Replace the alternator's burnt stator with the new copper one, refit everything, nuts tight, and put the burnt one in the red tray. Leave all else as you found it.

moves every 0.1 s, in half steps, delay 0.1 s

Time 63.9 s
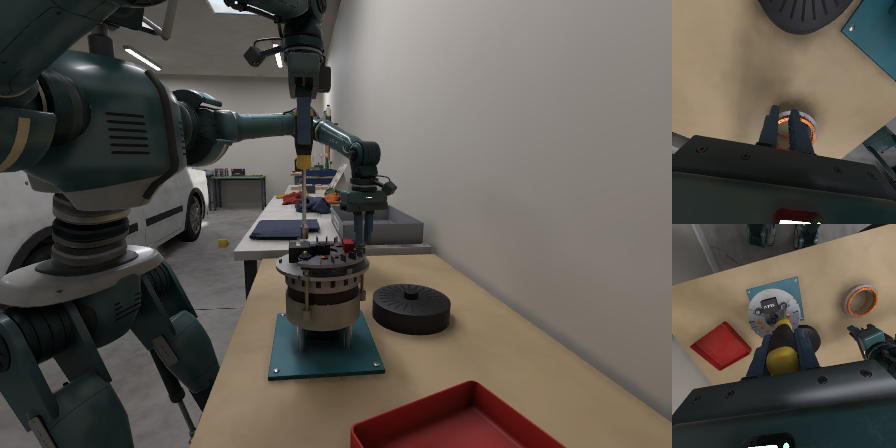C511 R490495400500600500511500599029e458453332 L522553455500600500409500458015e479475513

R500500500499618502500
R500500500500616500500
R498500499500616500500
R498500499500618500500e484470501
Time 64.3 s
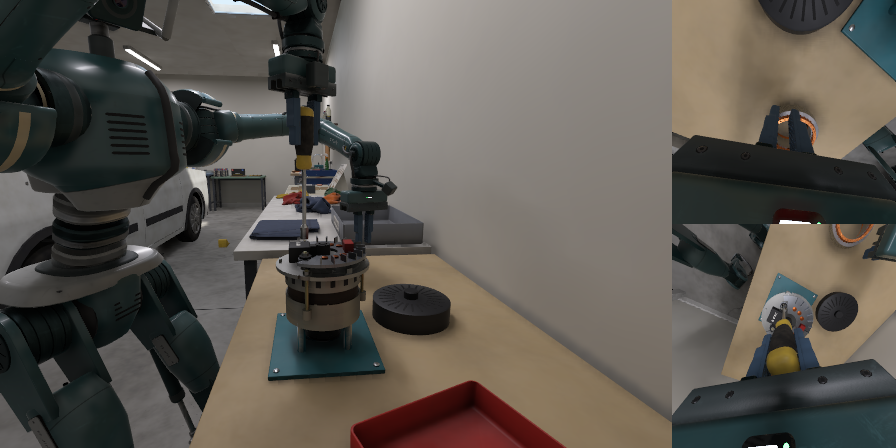C511 R490496399500600500583500556029e456449332 L522553455500600500409500458015e479475513

R498500499500620503500
R498500499500618503500
R500500500499618502500e482468507
R500500500500618500500
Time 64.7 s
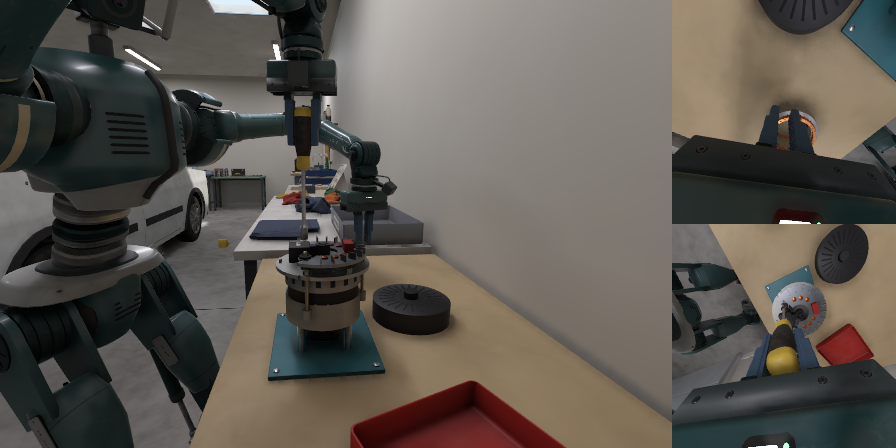C511 R490496399499600500592501461029e452442333 L522553455500600500409500458015e479474513

R499498502500618500500
R498500499499620502500
R500500500499618502500e480466517
R500500500499618502500
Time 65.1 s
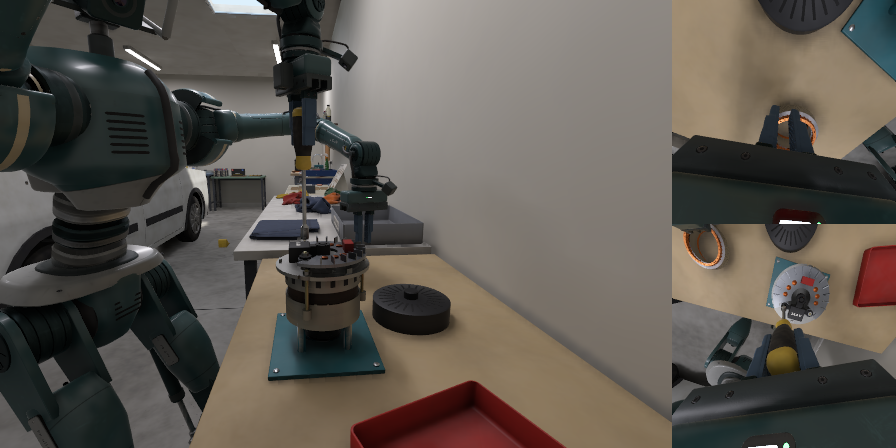C511 R490496399500600500528500404029e448435335 L522553455500600500409500458015e479474513

R500498500500618500500
R500500500502616501500
R500502500500610503500e476470525
R500506500499570502500
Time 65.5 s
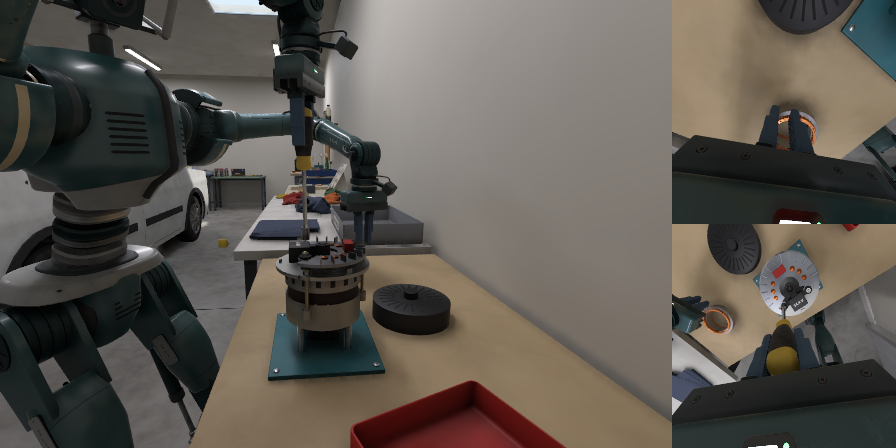C511 R490496399500600500454501411029e444429340 L522553455500600500409500458015e479474513

R500508500
R500508500
hold
R500508500500500500500
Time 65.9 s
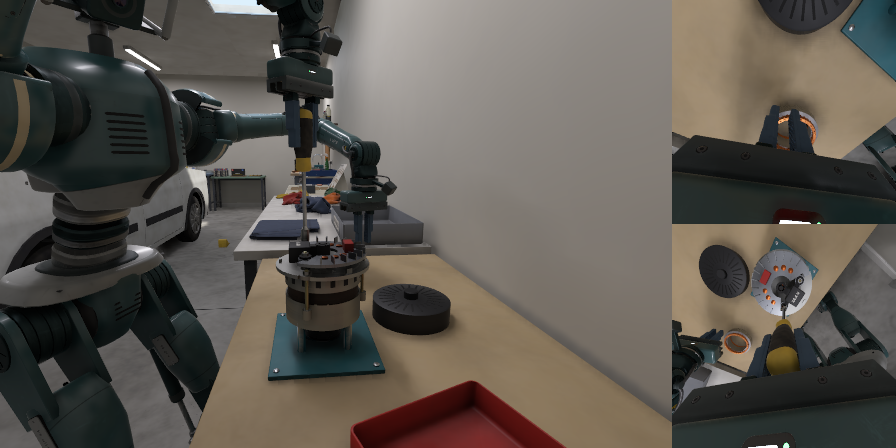C511 R490497399501600500437500423029e443428341 L522553455500600500409500458015e479474513

hold
hold
R501508498500452500500
R501508498500406500500
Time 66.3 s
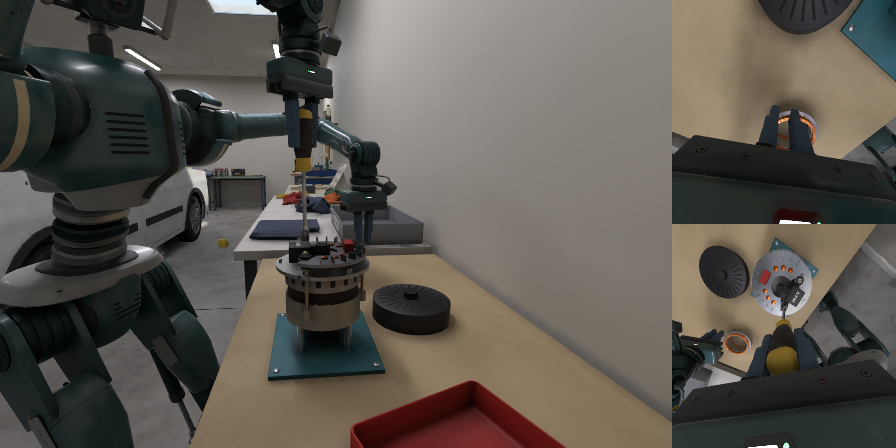C511 R490497399501600500446500416029e444429340 L521553455500600500409500458015e479474513

R501508498500390500500
R501508498501388498500
R501508498501386498500e520532480
R503508500501384498500e518530483
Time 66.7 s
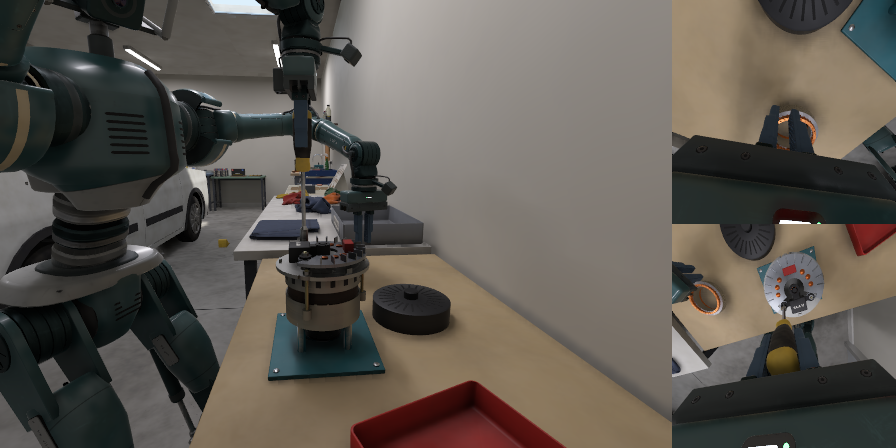C511 R490497399500600500524500403029e448435336 L521553455500600500409500458015e479474513

R503508500501388498500e519532484
R503508500501388498500e520534483
R503508500501388498500e519534484
R503508500503386500500e517532488
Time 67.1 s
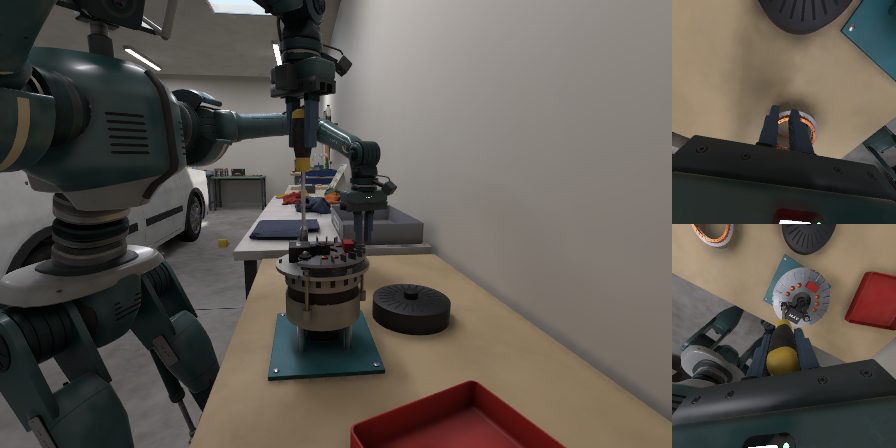C511 R490497399500600499587500451029e452441334 L522553455500600500409500458015e479474513

R503508500503386500500
R502508501503386500500
R502508501503386500500
R502508501503386500500
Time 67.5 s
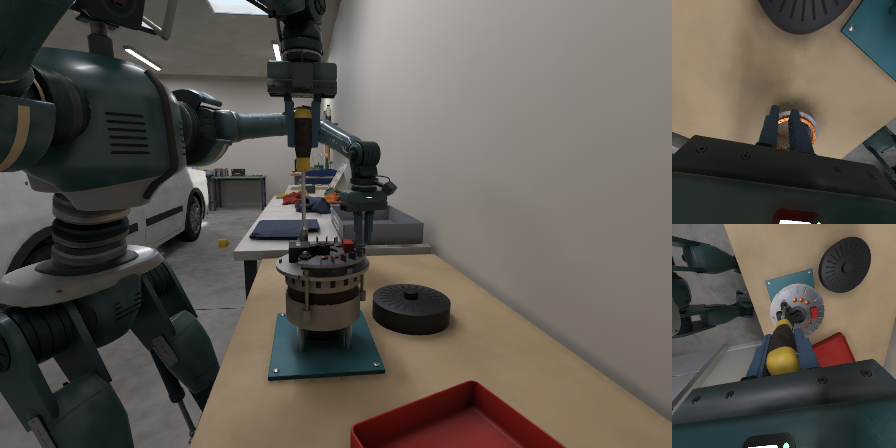C511 R490496399500600499592500540029e455447332 L522553455500600500409500458015e479474513

R502508501503388500500e512528494
R500508503502388501500e511524496
R500508503502386501500e511526496
R500508503502386501500e511528496
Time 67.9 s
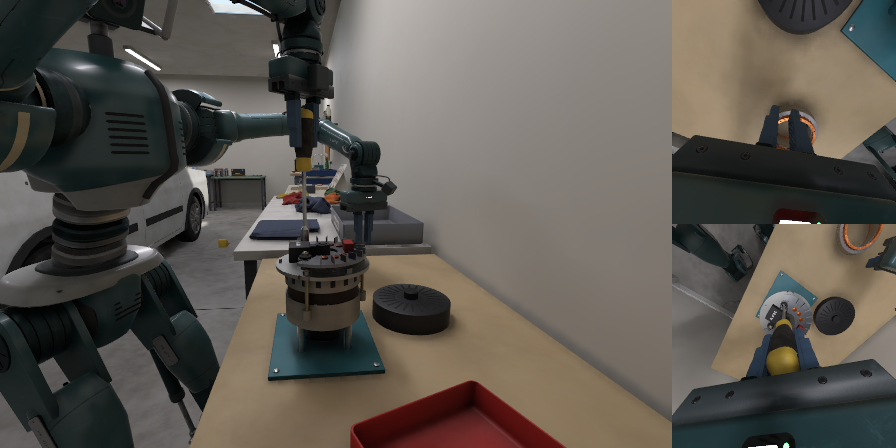C511 R490496399501600499543501590029e458452332 L522553455500600500409500458015e479474513

R500508503502386501500e511530498
R500508503502388501500e511528498
R500508503500386503500e510526500
R500506500500394503500
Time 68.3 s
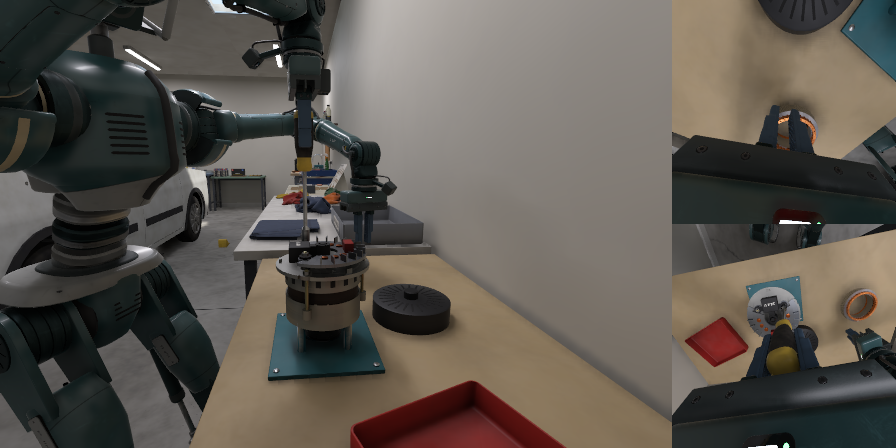C511 R491496400501600499454501589029e459456332 L522553455500600500409500458015e479474513

R500500500502432501500
R498492499502482501500
R498490499500542503500
R501492498499592502500
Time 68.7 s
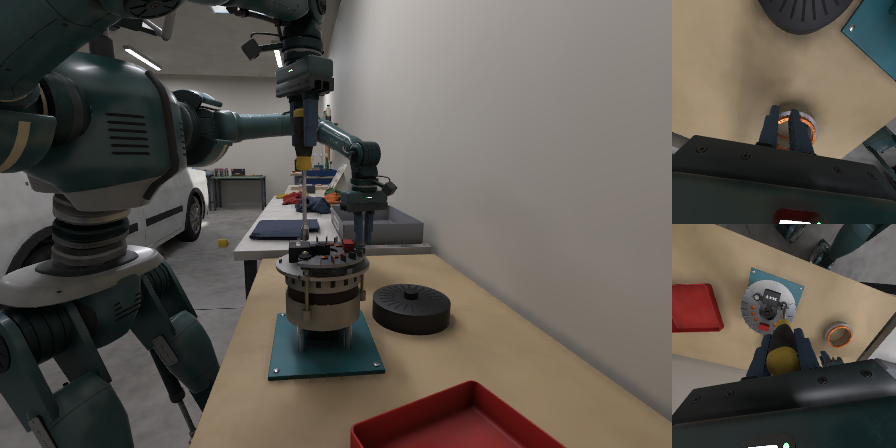C511 R490495400500600500450500587029e460457332 L522553455500600500409500458015e479475513

R501498498500612500500
R501500498500618500500e488474496
R500500497499618502500
R498500499499620502500
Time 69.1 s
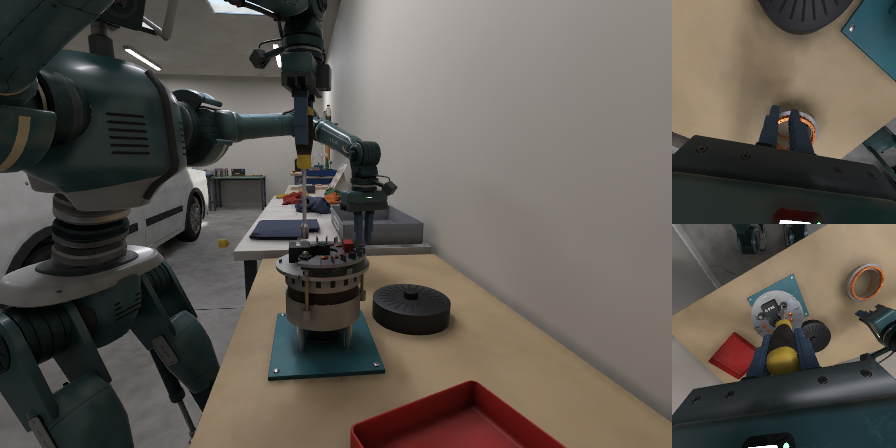C511 R490495399500600499543501590029e458452332 L522553455500600500409500458015e479474513

R500500500500618500500
R500500500500616500500
R498500499502618501500e484472501
R498500499500620500500
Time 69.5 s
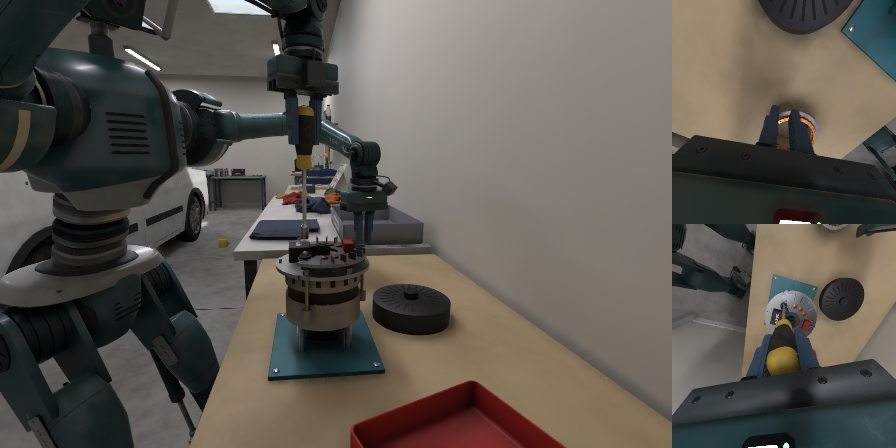C511 R490495399500600500593500536029e455447332 L522553455500600500409500458015e479475513

R498498499499620502500
R499500502499616502500
R500500500500616500500e484468508
R500500500500620500500
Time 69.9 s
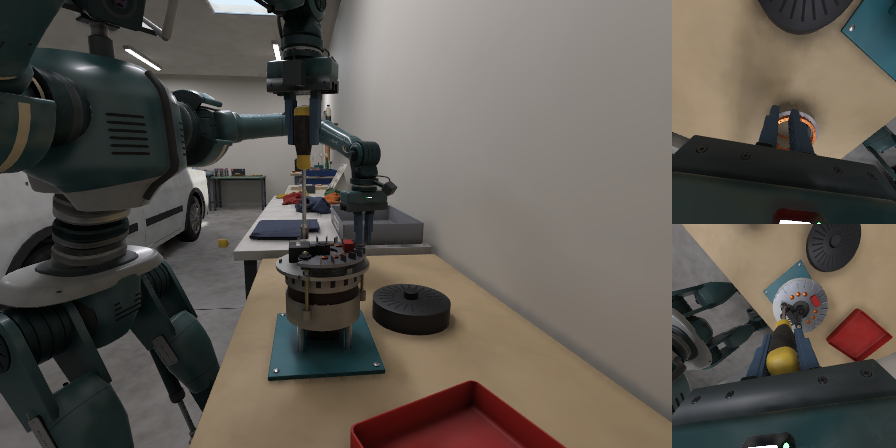C511 R490495399500600500581500441029e452441333 L522553455500600500409500458015e479474513

R498500499502620501500
R499500502500618503500
R500500500499618502500e477466520
R500500500499618502500
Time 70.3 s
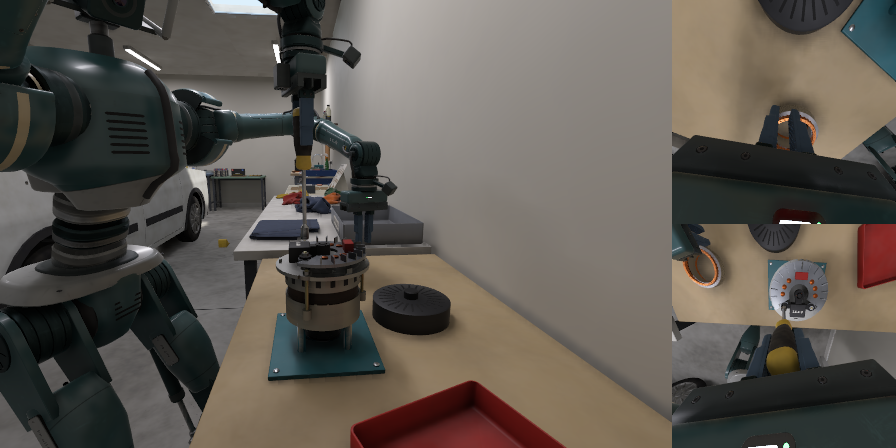C511 R490496399500600500506500400029e448434336 L522554455500600500409500458015e479474513

R500498500500620500500
R500500500500610500500
R500506500500568503500
R499510502502526501500
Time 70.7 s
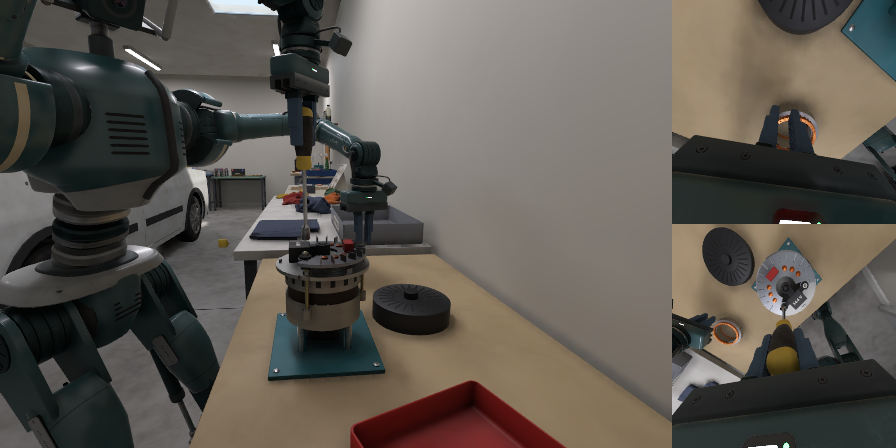C511 R490497399500600500445500416029e444429340 L522553455500600500409500458015e479475513

R500508500500504500500
hold
hold
R500508500500450500500e509512492
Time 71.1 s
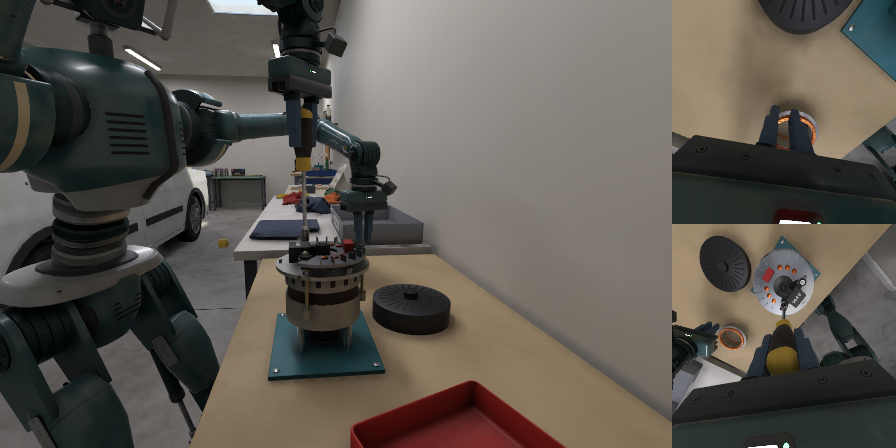C511 R490497399500600500445500417029e444429340 L522553455500600500409500458015e479475513

R500510500498400499500e519524482
R501510498501382498500e525534476
R502510497501378498500e525536476
R502510497501380498500
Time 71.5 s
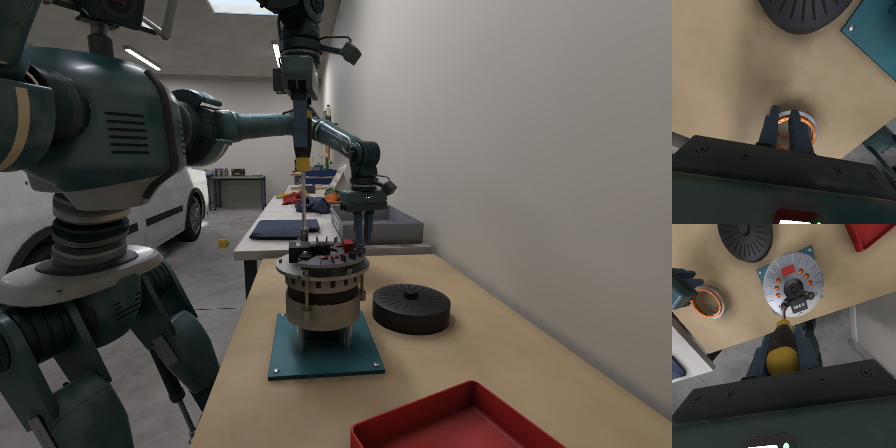C511 R490496399500600500530500405029e448434336 L521553455500600500409500458015e479474513

R503510500500378497500
R503510500501378498500
R504510498501376498500e518534486
R503510500501380498500e517532488
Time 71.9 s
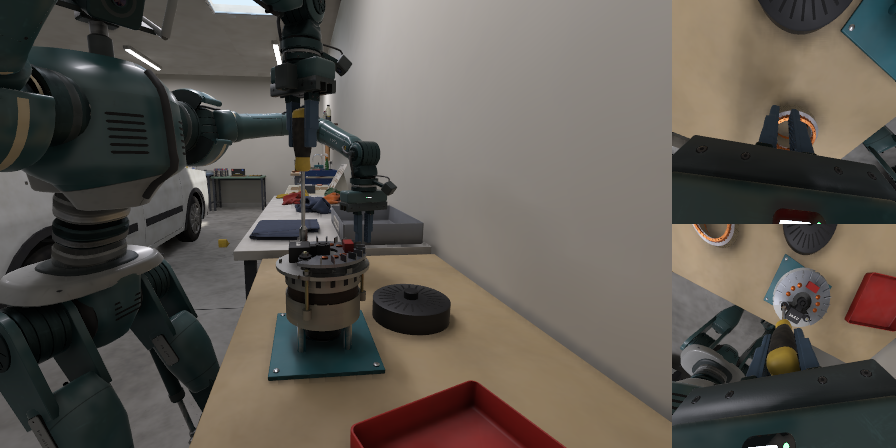C511 R490496399499600500588500453029e452441333 L521553455500600500409500458015e479474513

R503510500501380498500e517534490
R504510501503378500500e517534490
R504510501503380500500e516534492
R503510502503378500500e515532494
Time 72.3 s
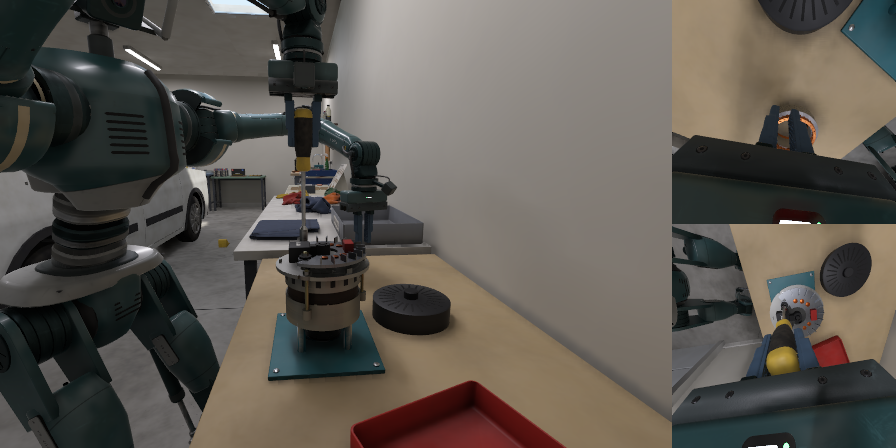C511 R490496399500600499592501538029e455447332 L522553455500600500409500458015e479474513

R500510503503378500500e515532494
R500510503503378500500e515532494
R500510503503378500500e514532495
R500510503502378501500e512532497
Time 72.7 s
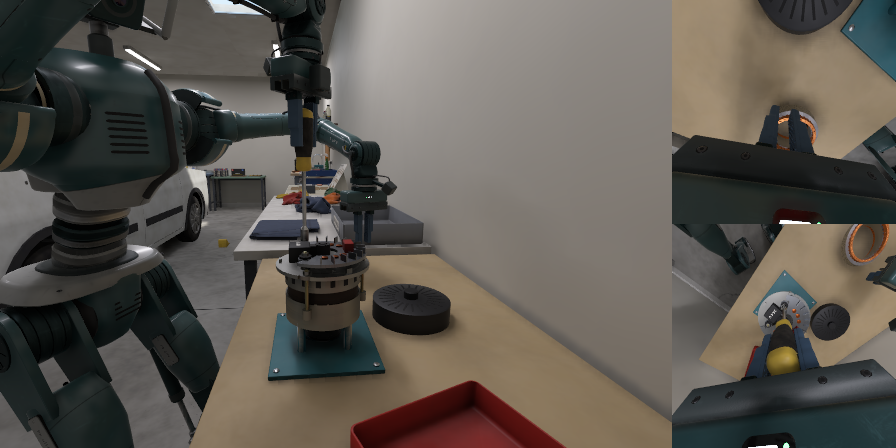C511 R490496399501600499530501595029e458452332 L521553455500600500409500458015e479474513

R500510503502378501500e511530498
R500510503502380501500e511528498
R500508503502384501500e510526500
R500500503500428503500
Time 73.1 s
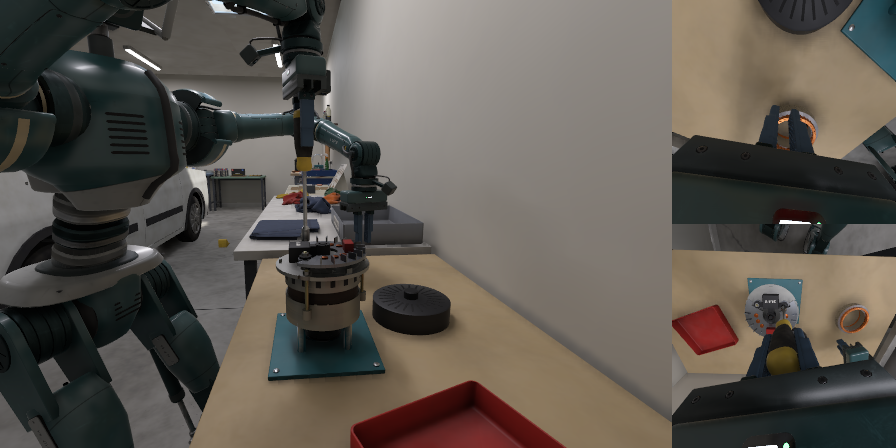C511 R490496400501600499441502581029e460457332 L522553455500600500409500458015e479474513

R500492500500478503500
R501490498502542501500
R500492497500592500500
R498498499500614500500
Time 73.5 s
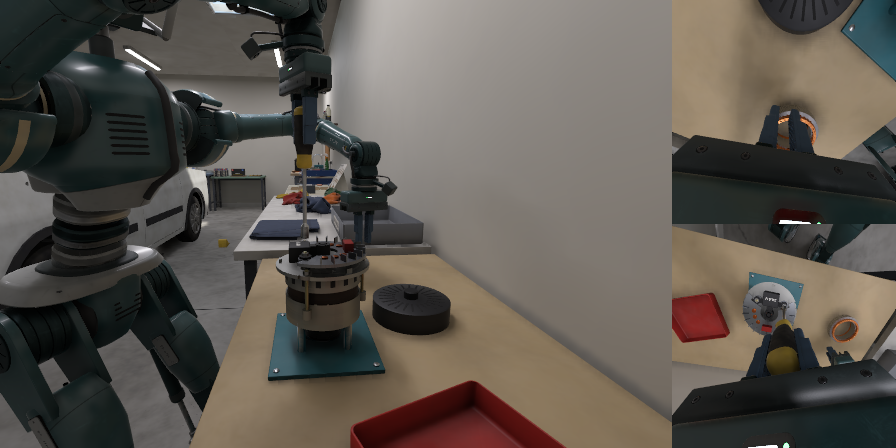C511 R490495400500600499477501597029e459456333 L522553455500600500409500458015e479475513

R501500498500618500500
R501500498502620501500e488474499
R500500500502620501500
R498500499499618502500
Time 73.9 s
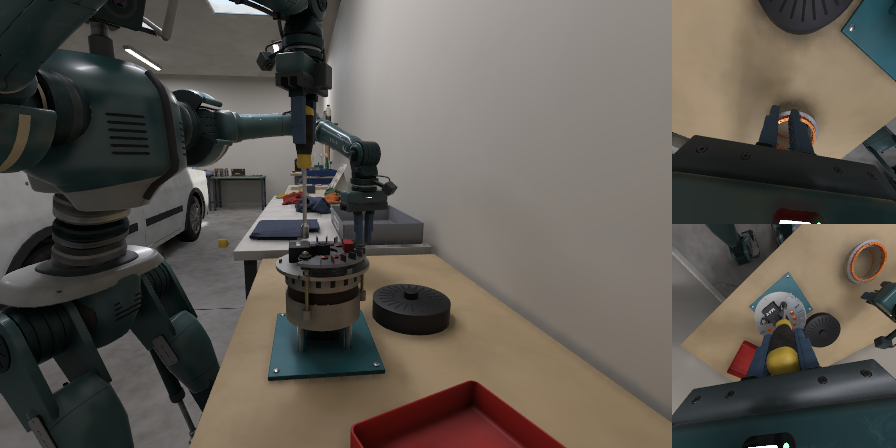C511 R490495399500600500560500580029e457451332 L522553455500600500409500458015e479475513

R498500499499618502500
R500500500500618500500e486470502
R498500499500618500500
R498500499499620502500
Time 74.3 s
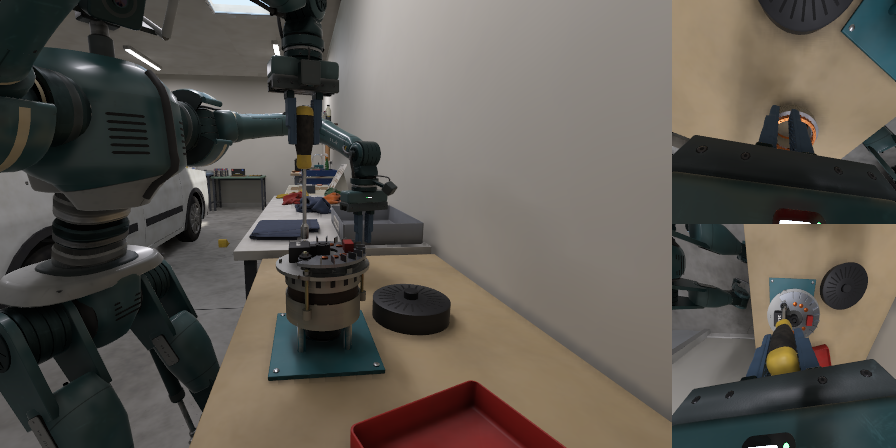C511 R490495399500600500600500505029e454445332 L522553455500600500409500458015e479474513

R500500500500620503500
R499498502502620501500e481468508
R498498499500618500500
R498500499499618502500
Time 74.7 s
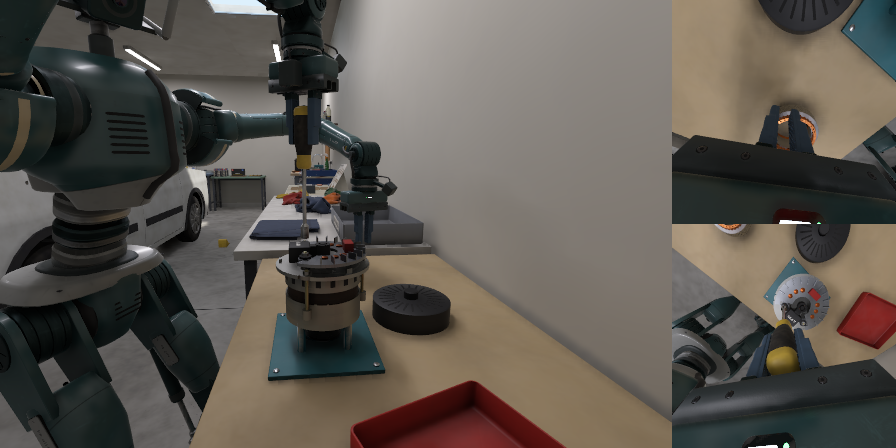C511 R490495399500600501574500433029e450439334 L522553455500600500409500458015e479474513

R499500502499616502500
R502500501499618502500e478466519
R500500500500618500500
R500500500500618500500
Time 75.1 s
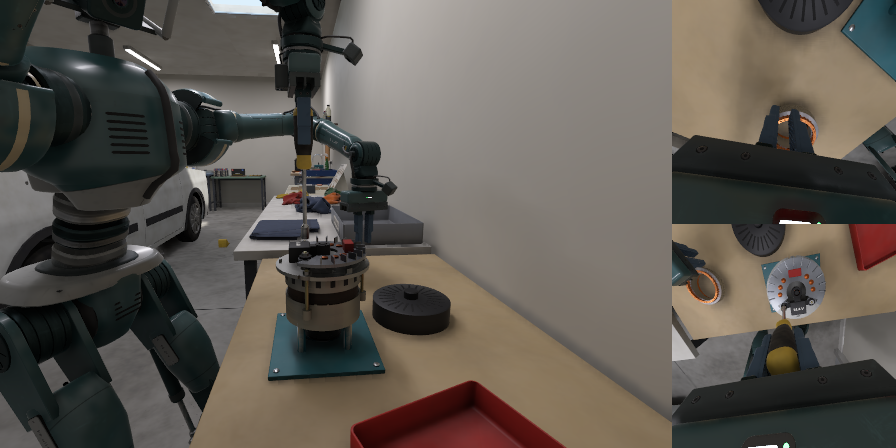C511 R490496399501600500496500400029e446432337 L522553455500600500409500458015e479474513

R500502500500610503500
R500506500500570503500
R500512500500526500500
hold
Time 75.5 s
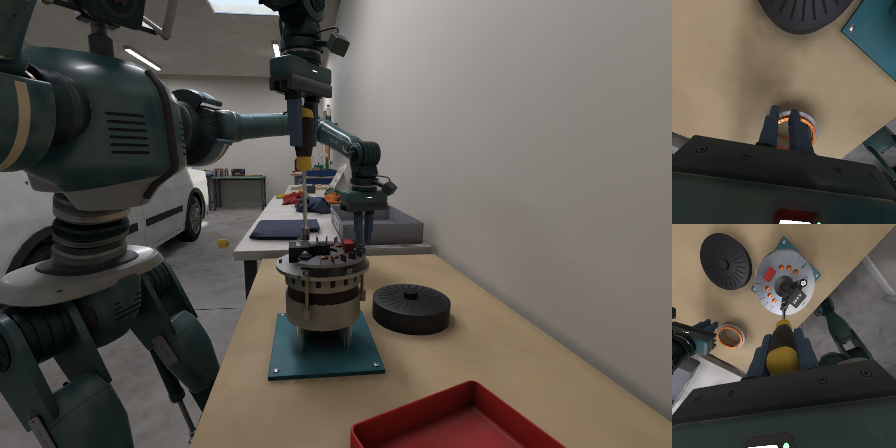C511 R490496399500600500446500416029e444429340 L522553455500600500409500458015e479474513

R500508500
hold
hold
R500510500500450500500e509512492
R500510500500402500500e519526482
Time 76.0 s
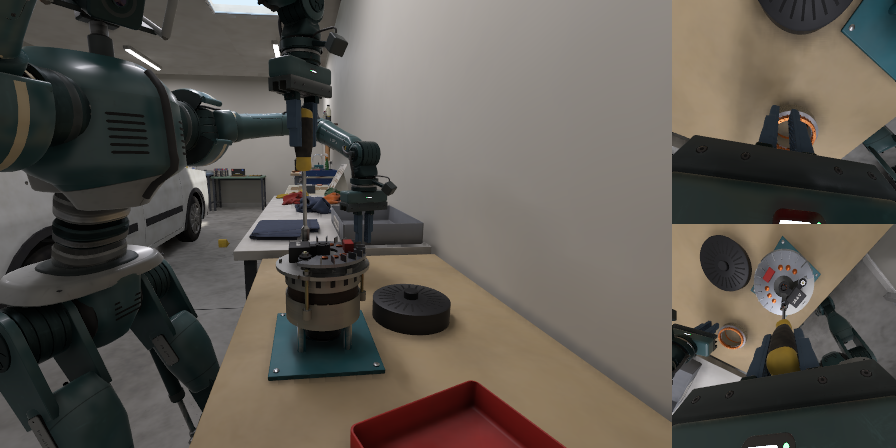C511 R490496399501600500467500406029e444429340 L521553455500600500409500458015e479474513

R501510498500382500500e524534475
R501510498501378498500e525536476
R501510498501378498500e524538478
R501510498501378498500e522538481
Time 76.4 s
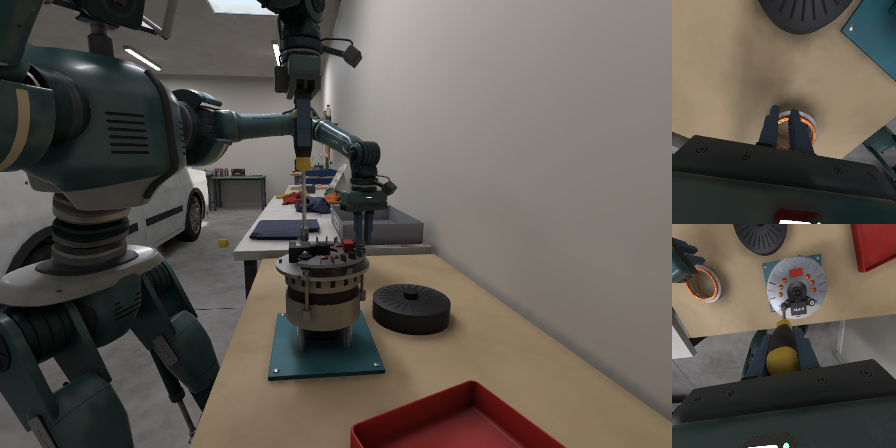C511 R490496399500600500542500409029e449436335 L521553455500600500409500458015e479474513

R504510498501380498500e520536483
R503510500501380498500e521536486
R503510500501380498500e520536487
R503510500501378498500e518534489
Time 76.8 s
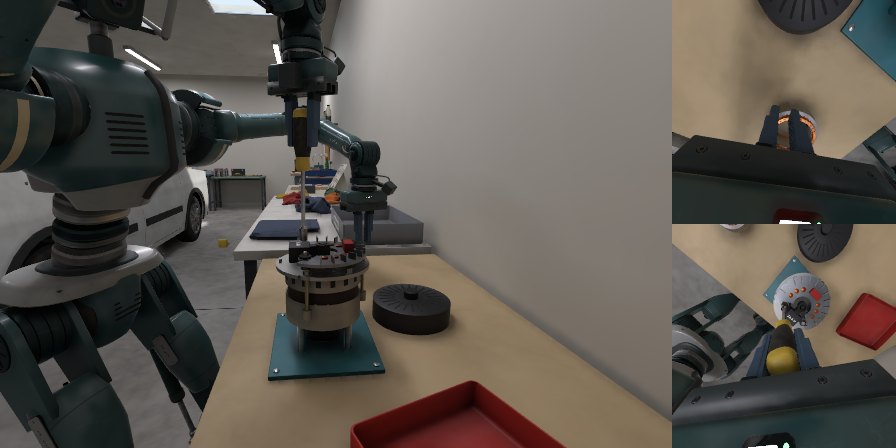C511 R490496399500600499599500484029e453442333 L521553455500600500409500458015e479475513

R503510500501376498500e518534489
R504510501503378500500e517534490
R504510501503378500500e516536492
R503510502503380500500e513532492
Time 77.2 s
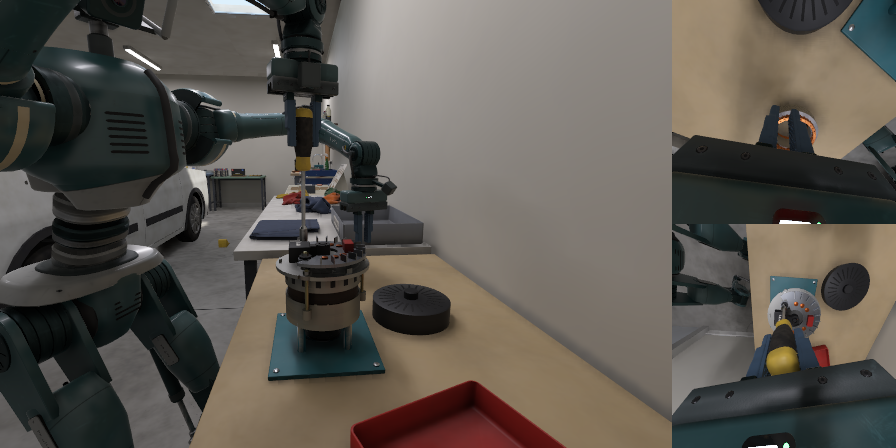C511 R490496399500600499582501557029e456448332 L521553455500600500409500458015e479474513

R500510503503378500500e514532495
R500510503503380500500e512530494
R500510503503378500500e512530497
R502510504502378501500e511530496
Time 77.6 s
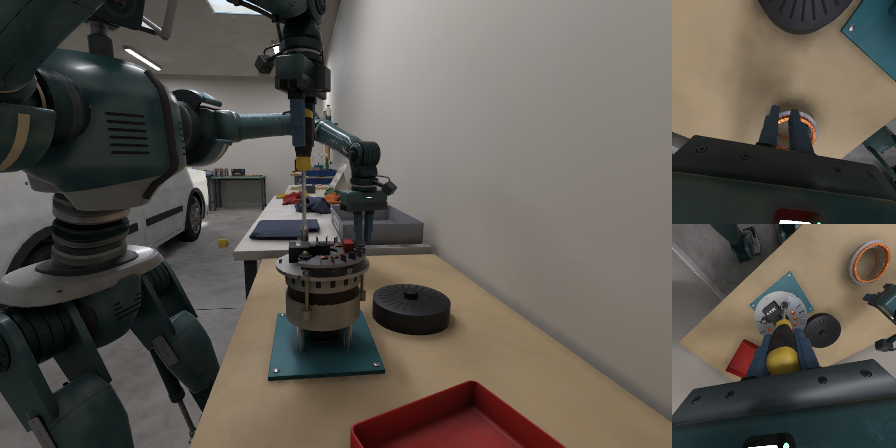C511 R490496399501600499508501600029e458453332 L521553455500600500409500458015e479474513

R502510504502378501500e511530498
R500508503502386501500e511528498
R502500501502428501500e506516499
R500492500503478502500
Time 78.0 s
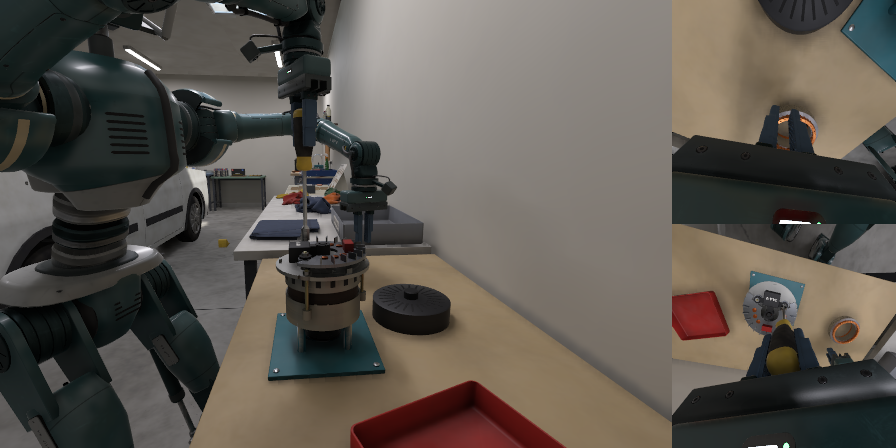C511 R490496400501600499439502579029e460457333 L522553455500600500409500458015e479474513

R500490500502540501500
R501492498500588500500
R500498500500608500500
R500500497500612500500
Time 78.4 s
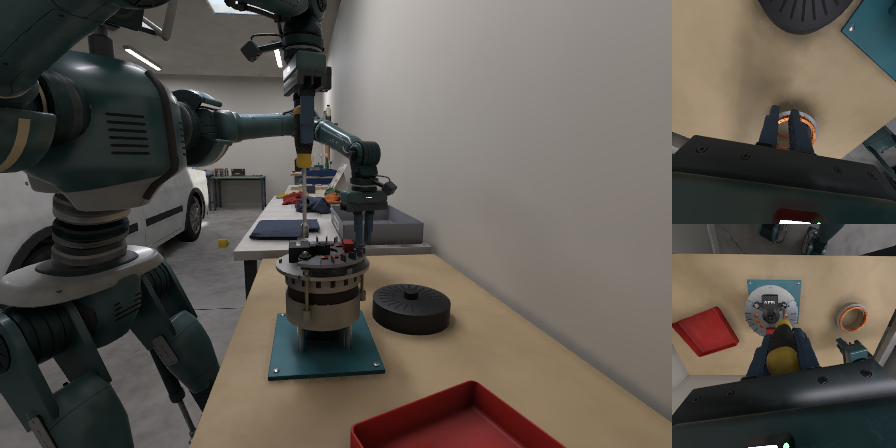C511 R490495400500600500486500599029e459455332 L522553455500600500409500458015e479475513

R500500497500612503500e487472498
R498500499500612503500
R500498500500612500500
R500500500500612500500
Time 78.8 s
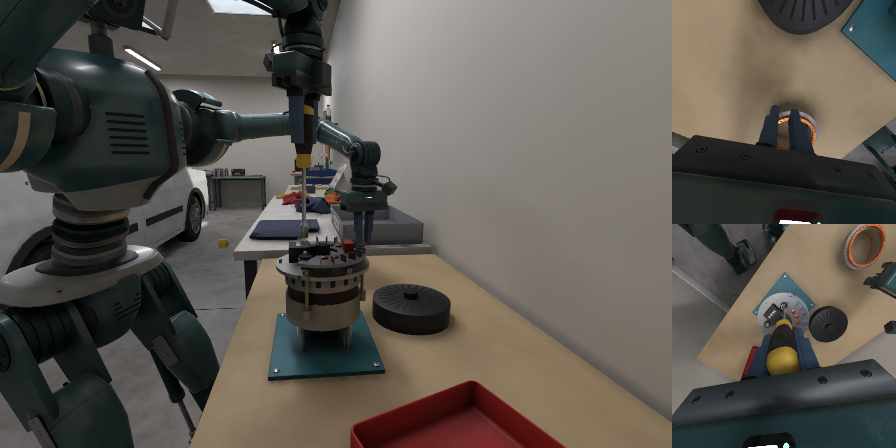C511 R490495399500600500572500570029e456449332 L522553455500600500409500458015e479474513

R498500499500612500500
R498500499499612502500
R500500500499612502500e485472506
R500500500502612501500
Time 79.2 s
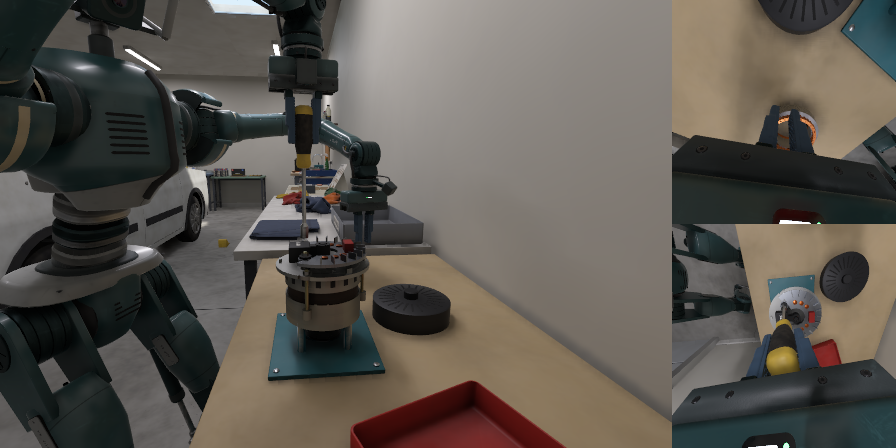C511 R490495399500600500600500493029e454444333 L522553455500600500409500458015e479474513

R498500499500612500500
R498500499499612502500
R499500502499612502500e480468513
R499500502500612500500
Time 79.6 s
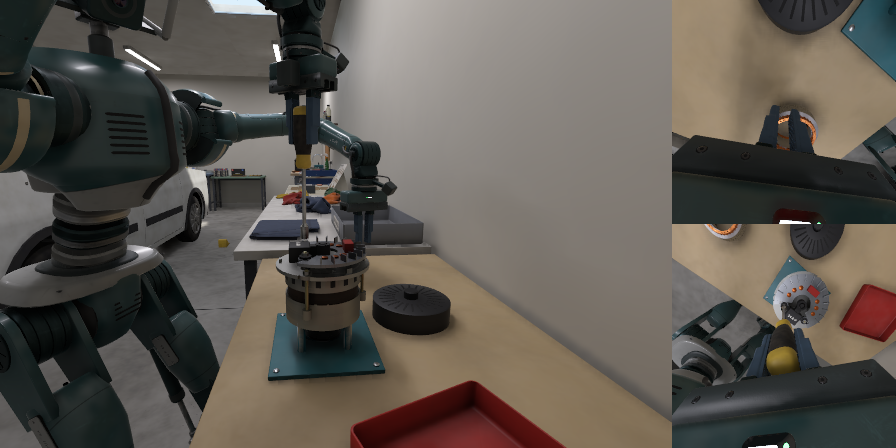C511 R490495399500600500570500429029e450438334 L522553455500600500409500458015e479475513

R500498500500614500500
R500500500502614501500
R500500500500612503500e478468519
R500500500500612503500
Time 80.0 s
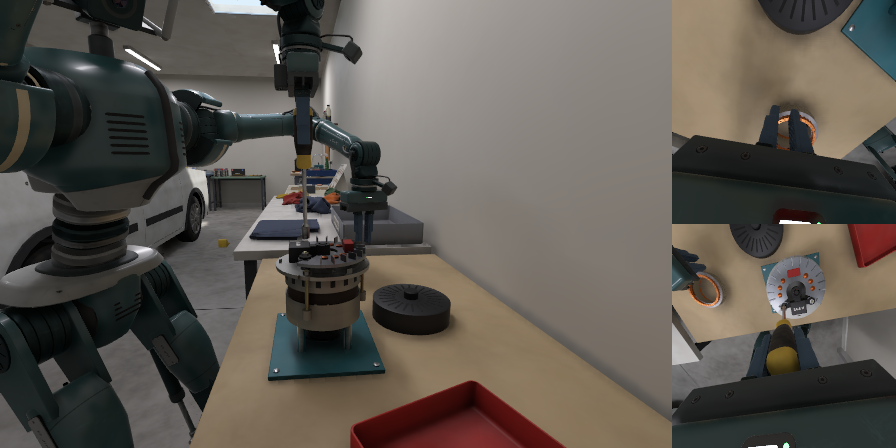C511 R490496399500600500493500400029e446432337 L522553455500600500409500458015e479474513

R500498500499612502500
R500500500499612502500
R500500500500614500500
R500500500500614500500e472468534
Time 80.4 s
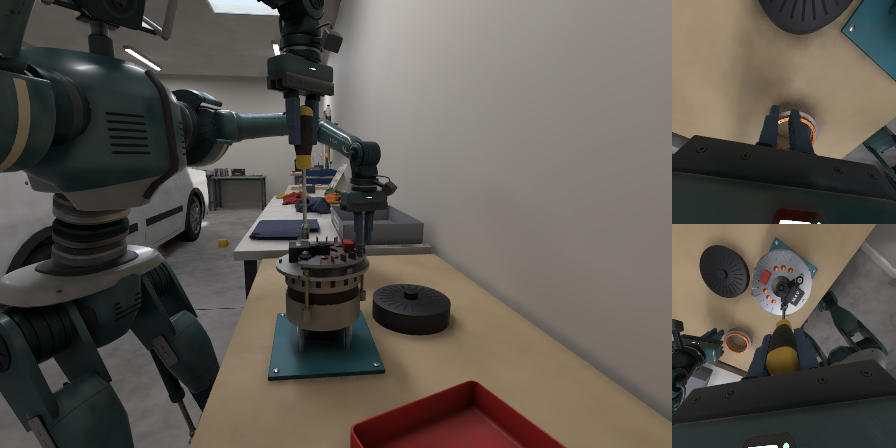C511 R490496399501600500415501447029e441425343 L522553455500600500409500458015e479474513

R500500500500612503500
R502500501500604503500
R503506500500566500500
R500512500
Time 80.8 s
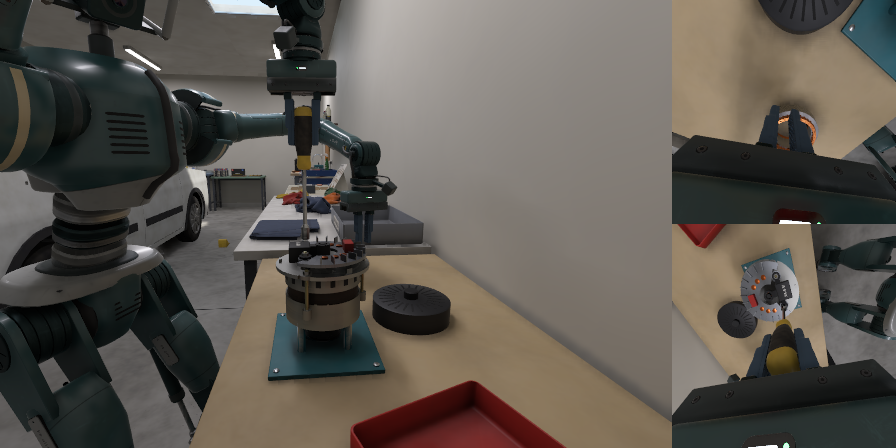C511 R490496399501600500400501505029e436421349 L522553455500600500409500458015e479474513

R498510499500504500500
hold
hold
R500510500499452502500
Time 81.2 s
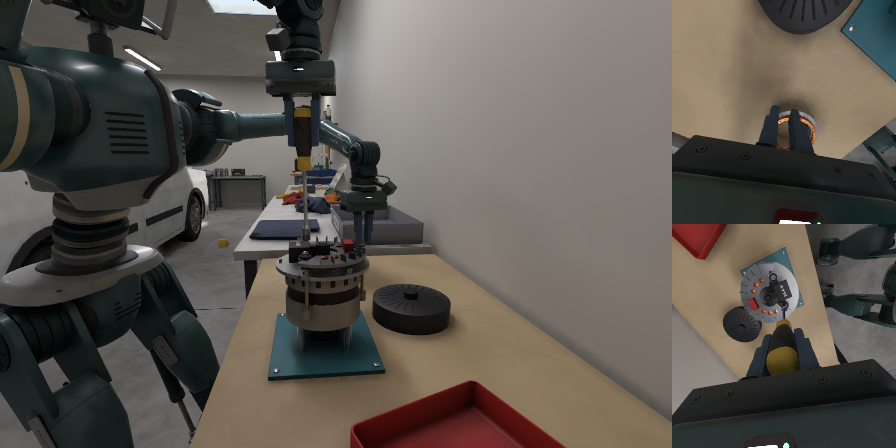C511 R490496399501600500400501506029e436420350 L522553455500600500409500458015e479474513

R498510499500406500500
R498510499500386500500
R498510499500384500500e526530469
R500510497498384499500
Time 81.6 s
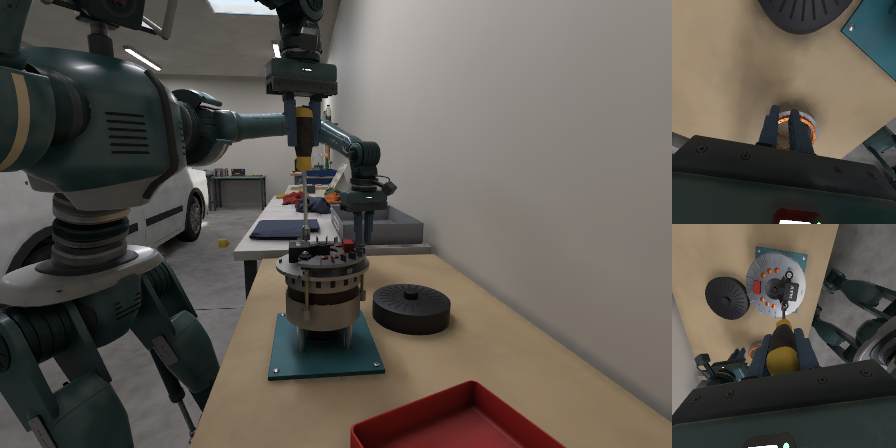C511 R490496399501600500423501437029e441426343 L522553455500600500409500458015e479475513

R500508497498384499500
R500508497498384499500
R502508497498386499500
R502508497500384497500e523532480
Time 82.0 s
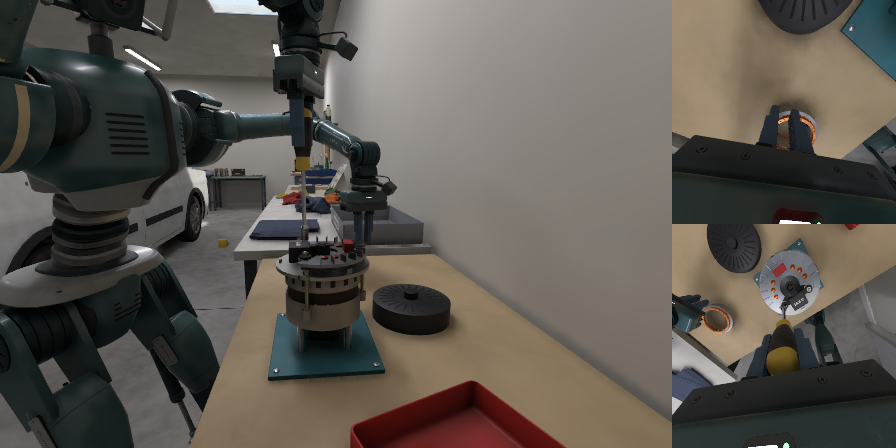C511 R490496399500600500506500400029e446432338 L521553455500600500409500458015e479475513

R502508497500384497500e522530481
R503508500500386497500e520532483
R504508498501384498500e520532483
R506506499502384497500
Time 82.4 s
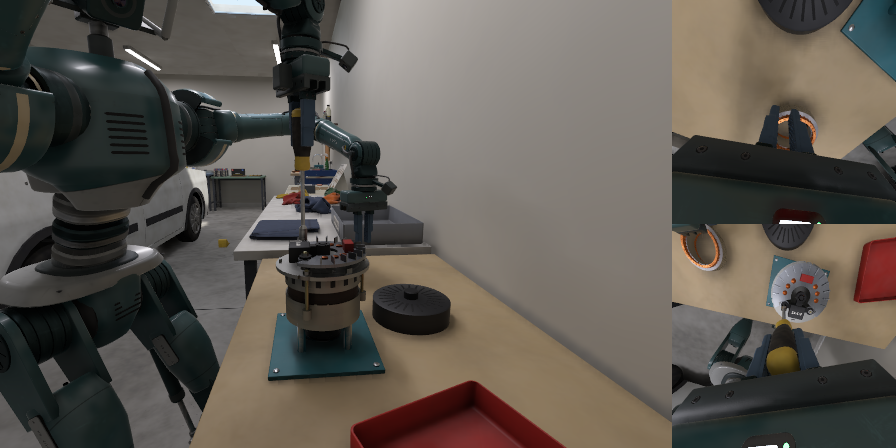C511 R490496399499600499578500437029e450438335 L521553455500600500409500458015e479474513

R504506501502384497500
R503506500502384497500
R503506500501386498500
R503506500503386500500e513528492
